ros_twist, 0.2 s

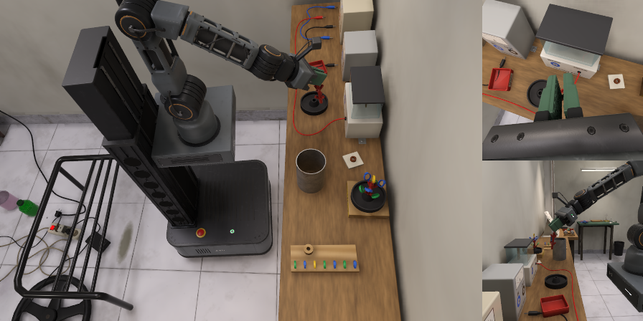R 474 -18 228, 76 21 -62, 33 -94 10, 7. Base. Camera 376 -771 1028, -14 52 -84, 99 1 -15

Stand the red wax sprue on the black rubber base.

twist: {linear: {x: 0.026, y: 0.234, z: -0.158}, angular: {x: 0.03, y: 0.35, z: 0.54}}
gripper: {position: 0.008}
cmd_vel: {linear: {x: 0.000, y: 0.000}, angular: {z: 0.00}}
